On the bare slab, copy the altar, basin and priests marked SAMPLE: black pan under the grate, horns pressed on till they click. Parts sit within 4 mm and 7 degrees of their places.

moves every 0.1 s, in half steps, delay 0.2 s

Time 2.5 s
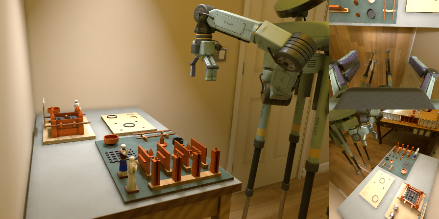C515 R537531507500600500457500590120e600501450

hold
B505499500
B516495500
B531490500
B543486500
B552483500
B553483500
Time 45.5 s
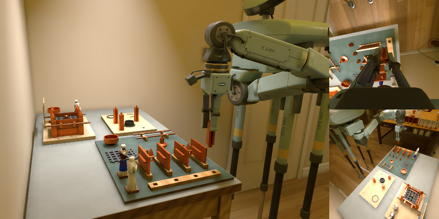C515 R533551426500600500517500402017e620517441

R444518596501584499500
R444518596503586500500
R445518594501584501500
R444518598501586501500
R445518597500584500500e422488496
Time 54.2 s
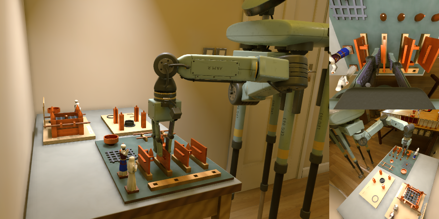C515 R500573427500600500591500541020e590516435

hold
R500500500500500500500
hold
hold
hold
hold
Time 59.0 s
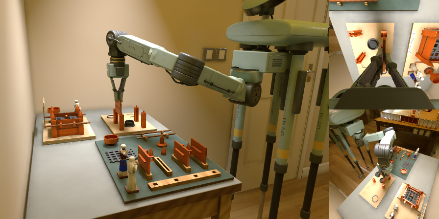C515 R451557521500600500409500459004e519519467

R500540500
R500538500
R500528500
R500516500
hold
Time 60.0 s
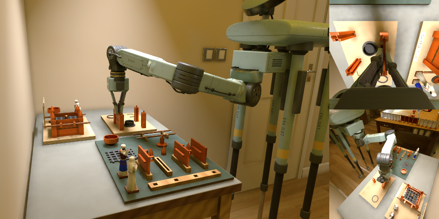C515 R451571521500600500409500459004e519525464

hold
R500490500
R500474500
R501452499
R504428496
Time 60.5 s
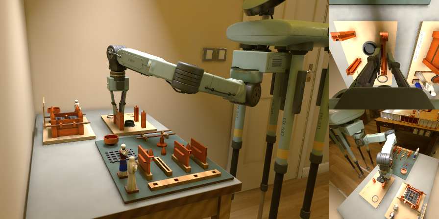C515 R451570521500600500409500459016e519525464

R524430475500500500504
R555454441
R577484415
R586502407
R588512407e606494423
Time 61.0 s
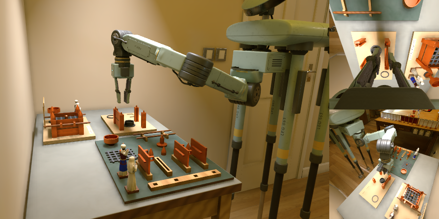C515 R459555512500600500409500459020e525518460

R587514408e610494433
R590514406e611506441
R590514406e614516446
R590514406e625496461
R590514406e628496471
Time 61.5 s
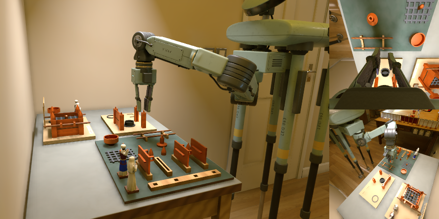C515 R483558487499600500409499459020e553518441

R590514406e621512478
R588514407e625502491
R587512408e622498502
R588512407e614514506
R584514411e606508514
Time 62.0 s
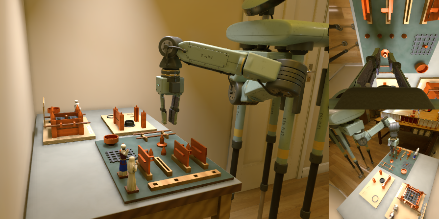C515 R507562462500600500409500459020e588519434

R577514418e595494523
R560516436e570500520
R538520459
R519516479
hold
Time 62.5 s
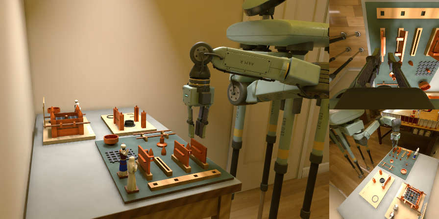C515 R527566442500600500409500459020e615521438

hold
R500500500
hold
hold
R500514500
R500528500
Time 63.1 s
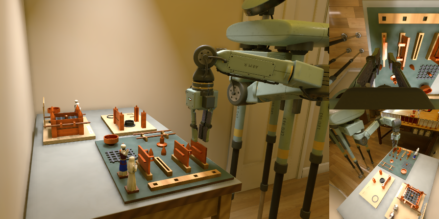C515 R529567440500600500409500459020e618522438

R500530500
R499522499
R500512500
hold
hold
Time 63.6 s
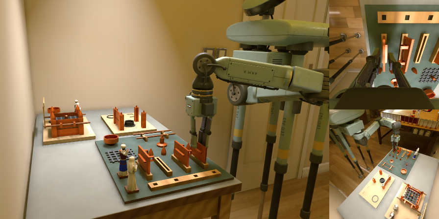C515 R529573440500600500409500459020e618525438

R500500500500500500480
hold
hold
hold
hold
hold
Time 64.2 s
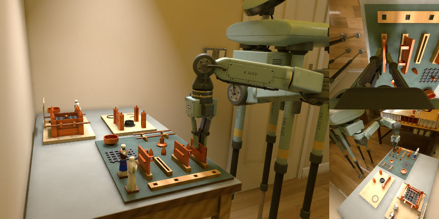C515 R529573440500600500409500459005e618525438

hold
hold
hold
hold
R500484500
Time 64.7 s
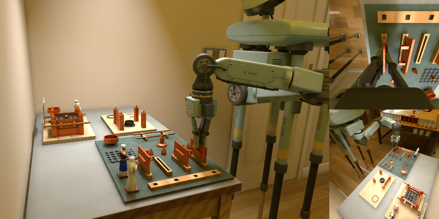C515 R529573440500600500409500459004e618525438

R500470500
R500460500
R497454503
R486452521
R474456543
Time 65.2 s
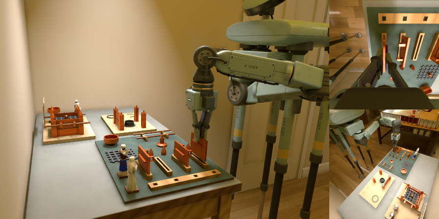C515 R529567440500600500409500459004e618523438

R458466572
R444474593
R440480602
R438482604
R440482602
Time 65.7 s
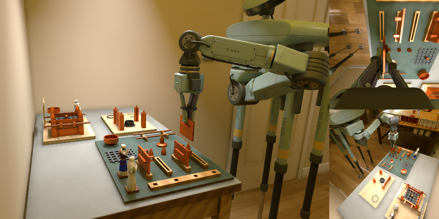C515 R518557457500600499409500459004e607514438

R438480604e398486502
R437480605e385500503
R438482604e382504511
R440482602e389492524
R440480602e384502531
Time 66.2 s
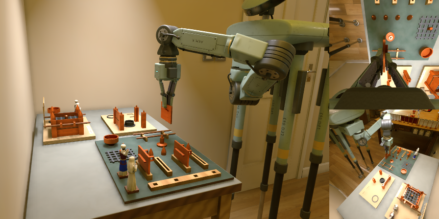C515 R501551485501600500409500459004e580507439

R440480602e387498542
R437482605
R438482604e397494563
R441484601e399508564
R447508584
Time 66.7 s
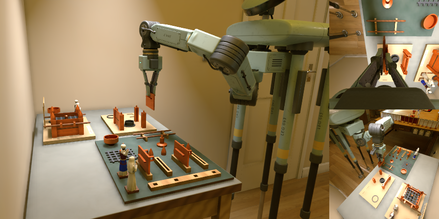C515 R484546513501600500409501459004e549505449

R461532566
R479540536
R491534511
R497520500
hold
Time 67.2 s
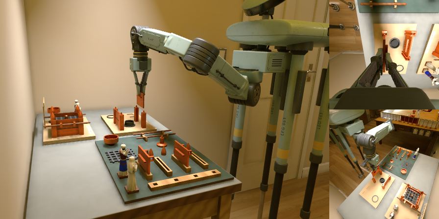C515 R474551531501600500409500459004e529507462

hold
hold
R500506500
R500512500
R500516500
R500518500
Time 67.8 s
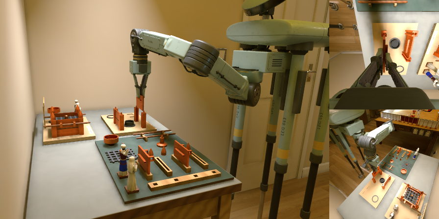C515 R473554531500600500409500459004e529508462

R500528500
R500538500
R500544500
R500544500
R500542497
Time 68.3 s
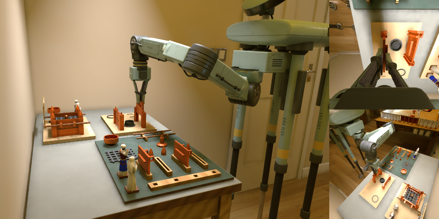C515 R473561531500600500409500459004e528511461

R500540500
R500532500
R500518500
R500508500
hold
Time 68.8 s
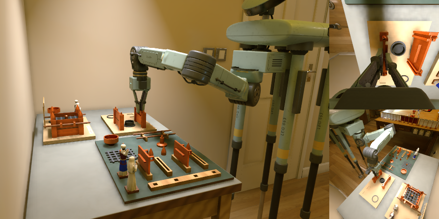C515 R473572531500600500409500459004e527516459

hold
R500500500500500500510
hold
hold
hold
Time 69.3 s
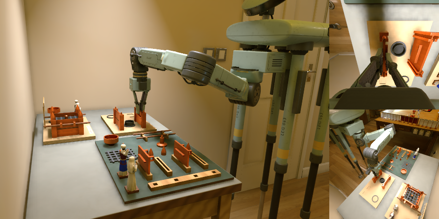C515 R473572531500600500409500459008e527516459

R500492500
R500476500
R502454496
R500434489
R503434459500500500504
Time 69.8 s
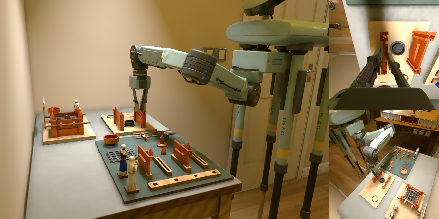C515 R473569531500600500409500459016e528515459

R509456418
R513482387
R513498376
R513506376
R513510376
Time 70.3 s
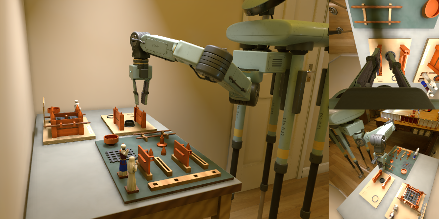C515 R476557512500600500409500459020e538512452

R513512376
R513512373
R513512376
R513512373e559508478
R512512377e554490488
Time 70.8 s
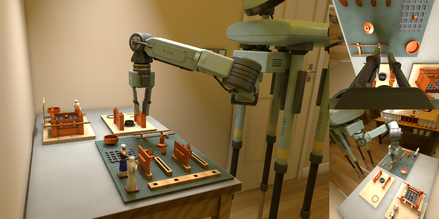C515 R480559478500600501409500459020e557518439

R512512377e547496489
R513512376
R513514376
R513514382
R510516396
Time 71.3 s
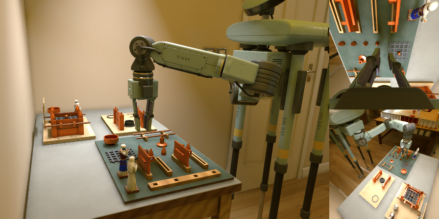C515 R484563444500600501409501459020e571520435

R507518420
R505516446
R503512470
R500506489
R499502499
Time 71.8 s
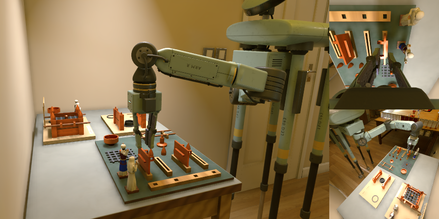C515 R486567421500600501409501459020e574524433

hold
hold
hold
R500508500
R500518500
R500520500
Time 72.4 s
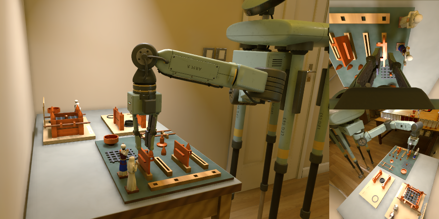C515 R486567421500600500409500459020e574525433

R500514500
R500508500
hold
hold
R500498500500500500480
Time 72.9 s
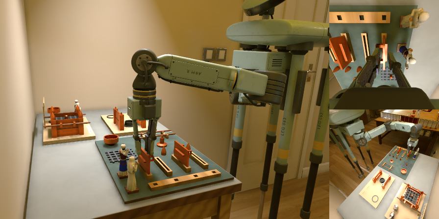C515 R486571421500600500409500459020e574526433

hold
R500500500
hold
hold
hold
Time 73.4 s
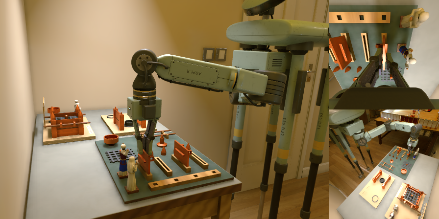C515 R486571421500600500409500459005e574526433

hold
hold
hold
hold
R500484500
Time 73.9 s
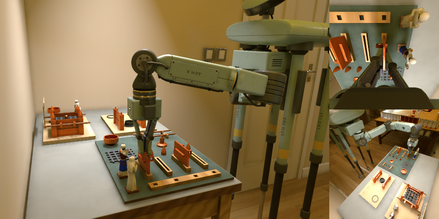C515 R486571421500600500409500459004e574526433

R500468500
R500454500
R500450506500498500500
R492446529500488500500
R485448560500476500500
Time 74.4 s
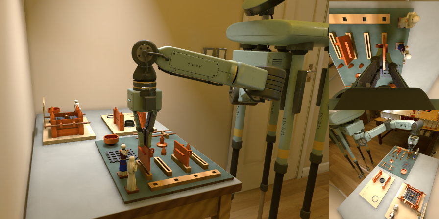C515 R486564421500600500409500459004e574524433

R477456593500464500500
R472470614500456500500
R468480625501454499500
R471486625501452499500
R470488626501450501500
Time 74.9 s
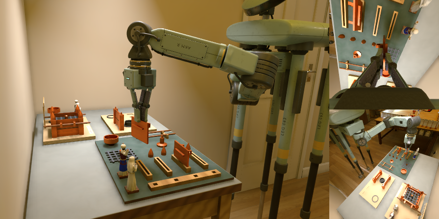C515 R481553443500600499425499434004e569515437

R468490625501452501500
R468490628503450500500e444476533
R470490626501450499500e435492533
R468488628500450500500e428498537
R470490623500452500500e426502541
